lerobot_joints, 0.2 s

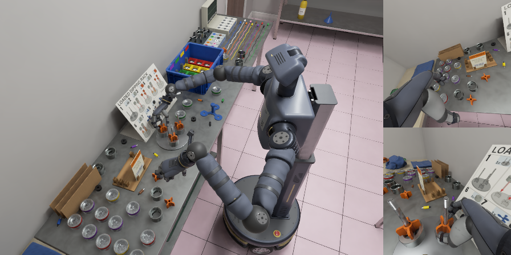R joints 65 36 -72 60 113 -47 -11, 661 -144 90, -22 53 -82, 90 43 4, 40, tips 15 19 124, 23 74 125, 7 75 125, -10 41 65, -22 39 59. L joints 66 68 -41 115 69 -88 45, 520 328 313, 1 -10 -100, -100 -10 0, 80, tips 15 1 124, 23 -94 125, 6 -94 125, -10 -40 66, -21 -39 59. Torso joints 722. Base. Camera 353 963 1305, 8 -67 -74, -100 -8 -4
{"right_j1.pos": 64.7, "right_j2.pos": 35.9, "right_j3.pos": -72.4, "right_j4.pos": 60.4, "right_j5.pos": 113.3, "right_j6.pos": -46.5, "right_j7.pos": -11.1, "right_grip.pos": 42, "right_thumb_x.pos": 14.9, "right_thumb_y.pos": 19.3, "right_thumb_z.pos": 124.4, "right_index_x.pos": 23.5, "right_index_y.pos": 73.9, "right_index_z.pos": 124.9, "right_middle_x.pos": 6.8, "right_middle_y.pos": 74.6, "right_middle_z.pos": 125.1, "right_ring_x.pos": -9.8, "right_ring_y.pos": 40.9, "right_ring_z.pos": 65.2, "right_little_x.pos": -21.7, "right_little_y.pos": 38.7, "right_little_z.pos": 59.5, "left_j1.pos": 66.0, "left_j2.pos": 68.0, "left_j3.pos": -41.0, "left_j4.pos": 114.5, "left_j5.pos": 69.1, "left_j6.pos": -88.2, "left_j7.pos": 45.4, "left_grip.pos": 83, "left_thumb_x.pos": 15.0, "left_thumb_y.pos": 0.8, "left_thumb_z.pos": 124.5, "left_index_x.pos": 23.3, "left_index_y.pos": -94.1, "left_index_z.pos": 125.5, "left_middle_x.pos": 6.3, "left_middle_y.pos": -94.3, "left_middle_z.pos": 125.2, "left_ring_x.pos": -9.7, "left_ring_y.pos": -39.8, "left_ring_z.pos": 66.2, "left_little_x.pos": -21.4, "left_little_y.pos": -39.3, "left_little_z.pos": 59.2, "t1.pos": 721.8, "forward.pos": 0.0, "left.pos": 0.0, "turn_left.pos": 0.0}

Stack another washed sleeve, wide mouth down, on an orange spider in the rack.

{"right_j1.pos": 67.6, "right_j2.pos": 37.9, "right_j3.pos": -72.8, "right_j4.pos": 61.9, "right_j5.pos": 111.2, "right_j6.pos": -47.8, "right_j7.pos": -7.1, "right_grip.pos": 41, "right_thumb_x.pos": 15.1, "right_thumb_y.pos": 19.4, "right_thumb_z.pos": 123.9, "right_index_x.pos": 23.5, "right_index_y.pos": 74.8, "right_index_z.pos": 124.9, "right_middle_x.pos": 6.7, "right_middle_y.pos": 74.7, "right_middle_z.pos": 125.0, "right_ring_x.pos": -9.8, "right_ring_y.pos": 39.9, "right_ring_z.pos": 65.8, "right_little_x.pos": -21.5, "right_little_y.pos": 38.7, "right_little_z.pos": 59.7, "left_j1.pos": 66.0, "left_j2.pos": 68.0, "left_j3.pos": -41.0, "left_j4.pos": 114.6, "left_j5.pos": 69.2, "left_j6.pos": -88.2, "left_j7.pos": 45.4, "left_grip.pos": 84, "left_thumb_x.pos": 14.8, "left_thumb_y.pos": 1.2, "left_thumb_z.pos": 124.4, "left_index_x.pos": 23.3, "left_index_y.pos": -94.3, "left_index_z.pos": 125.4, "left_middle_x.pos": 6.2, "left_middle_y.pos": -94.9, "left_middle_z.pos": 125.1, "left_ring_x.pos": -9.7, "left_ring_y.pos": -39.8, "left_ring_z.pos": 66.2, "left_little_x.pos": -21.2, "left_little_y.pos": -39.3, "left_little_z.pos": 59.3, "t1.pos": 721.9, "forward.pos": 0.1, "left.pos": 0.0, "turn_left.pos": 0.0}
